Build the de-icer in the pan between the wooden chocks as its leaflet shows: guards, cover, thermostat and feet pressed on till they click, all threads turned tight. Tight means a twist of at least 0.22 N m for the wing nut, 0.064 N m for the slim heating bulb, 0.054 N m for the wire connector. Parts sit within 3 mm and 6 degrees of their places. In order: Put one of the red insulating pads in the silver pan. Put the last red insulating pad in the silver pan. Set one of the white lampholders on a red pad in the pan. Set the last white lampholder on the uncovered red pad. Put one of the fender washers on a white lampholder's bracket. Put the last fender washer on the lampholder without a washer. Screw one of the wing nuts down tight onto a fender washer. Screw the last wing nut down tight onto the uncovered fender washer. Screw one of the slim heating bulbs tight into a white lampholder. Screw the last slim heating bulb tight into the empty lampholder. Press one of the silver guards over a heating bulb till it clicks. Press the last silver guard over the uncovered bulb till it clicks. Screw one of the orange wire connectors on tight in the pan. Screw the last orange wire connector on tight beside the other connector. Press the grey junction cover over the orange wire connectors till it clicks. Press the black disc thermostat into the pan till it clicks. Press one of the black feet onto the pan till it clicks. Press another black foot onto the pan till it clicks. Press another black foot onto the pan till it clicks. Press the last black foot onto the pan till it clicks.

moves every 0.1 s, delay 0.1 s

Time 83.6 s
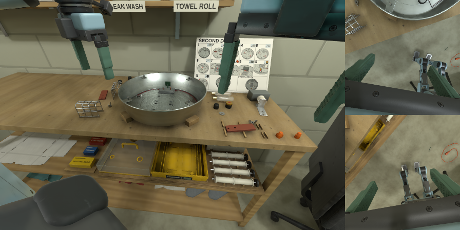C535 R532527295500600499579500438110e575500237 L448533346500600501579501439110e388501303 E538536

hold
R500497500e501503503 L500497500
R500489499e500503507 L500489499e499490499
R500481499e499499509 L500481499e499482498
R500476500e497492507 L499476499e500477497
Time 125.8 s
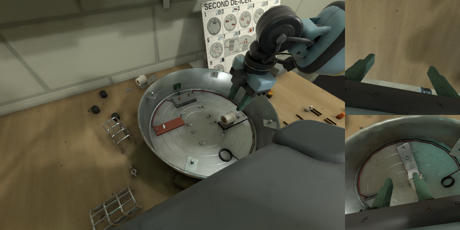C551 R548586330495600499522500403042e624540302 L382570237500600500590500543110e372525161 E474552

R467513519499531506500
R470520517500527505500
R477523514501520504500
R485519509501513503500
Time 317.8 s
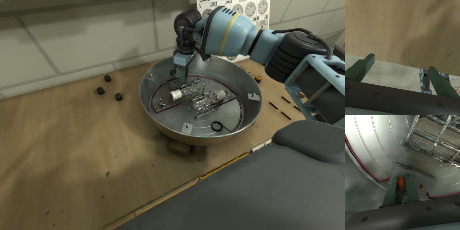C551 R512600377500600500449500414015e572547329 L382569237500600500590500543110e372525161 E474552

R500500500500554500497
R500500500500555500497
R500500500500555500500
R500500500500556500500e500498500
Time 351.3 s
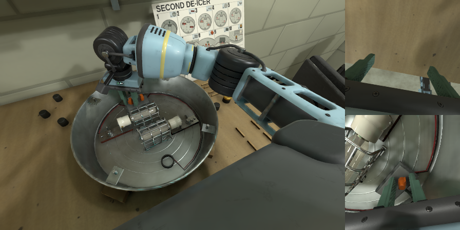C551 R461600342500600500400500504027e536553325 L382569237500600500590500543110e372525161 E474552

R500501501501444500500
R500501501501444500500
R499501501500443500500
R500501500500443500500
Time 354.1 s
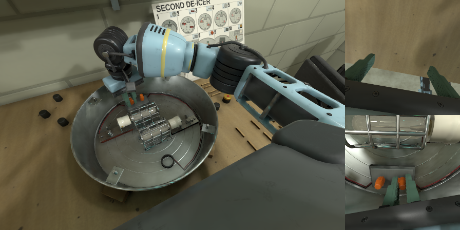C551 R461600342500600500420500439014e536551326 L382569237500600501590500543110e372525161 E474552

R499501501500551501500
R500501501500551501500
R500501500500551501500
R500501500499550501500
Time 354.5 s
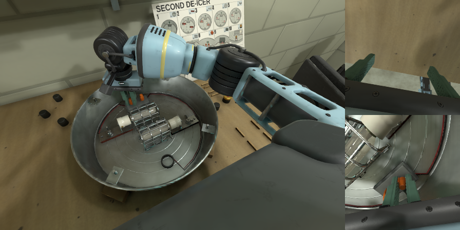C551 R461600342500600501401500512015e536553325 L382569237500600501590500543110e372525161 E474552

R500501500499547501500
R499501500499530500500
R499501499500511500497
hold
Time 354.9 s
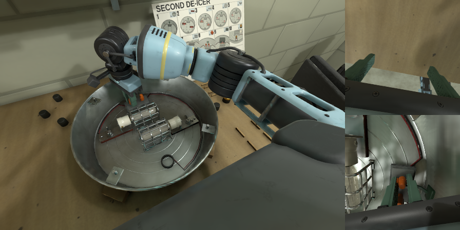C551 R461600342500600500426500568018e536554325 L382569237500600500590500543110e372525161 E474552

hold
hold
hold
R499501500500500500510
hold
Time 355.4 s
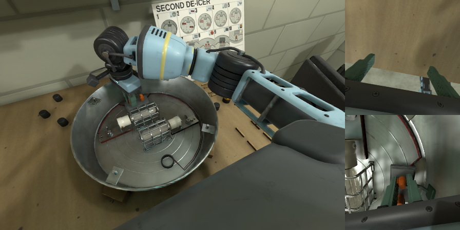C551 R461600342500600500428500569018e536554325 L382569237500600500590500543110e372525161 E474552

hold
hold
R500490499
R501470500
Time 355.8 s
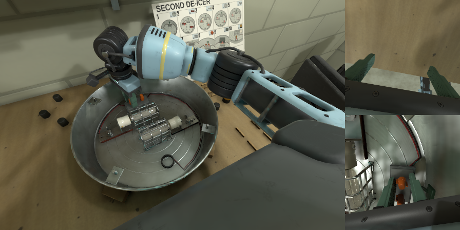C551 R461600342501600500428500569028e535554325 L382569237500600500590500543110e372525161 E474552

R511458505500500501540
R526463510500501500540e524474509
R540470516500502500535e536474511
R549475520500503500500e546475509
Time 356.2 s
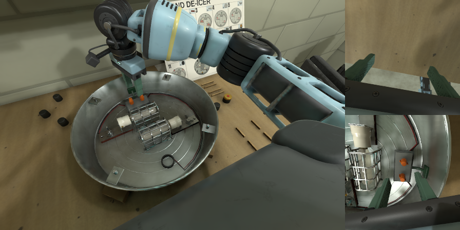C551 R469584345500600501429499570057e540546327 L382569237500600501590500543110e372525161 E474552

R554481522500503500500e549481506
R556487522499503500500e548491503
R557494523499504500500e547498500
R558498523500504499500
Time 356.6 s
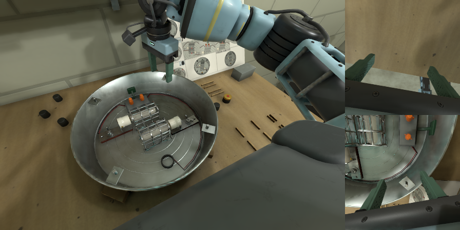C551 R493577355500600500432500574070e562538330 L382569237500600500590500543110e372525161 E474552

R558501523500504499500
R558505523500504500500
R557507524500504500500
R557509524500504500500
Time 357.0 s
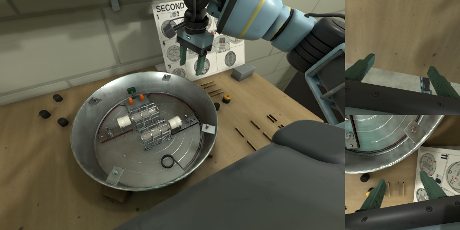C551 R519578365500600500437499578070e582540327 L382570237500600501590500543110e372526161 E474552

R557510523500504499500
R557510523500504499500
R557510523500503500500
R557511523500504500500
